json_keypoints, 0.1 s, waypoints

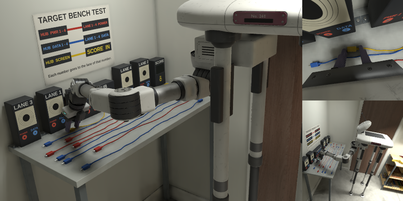R 775 245 871, 44 0 -90, 0 -100 0, 38. Base. Camera -333 999 1450, 61 -71 -35, -77 -63 -7
{"arm": {"points": [722.4, 244.4, 978.4, 775.6, 273.6, 870.9, 775.3, 215.9, 870.6]}, "base": [0.0, 0.0, 0.000]}

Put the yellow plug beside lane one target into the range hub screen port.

{"arm": {"points": [724.0, 242.2, 989.8, 774.6, 274.0, 881.7, 777.9, 216.3, 881.8]}, "base": [0.2, 0.2, 0.000]}
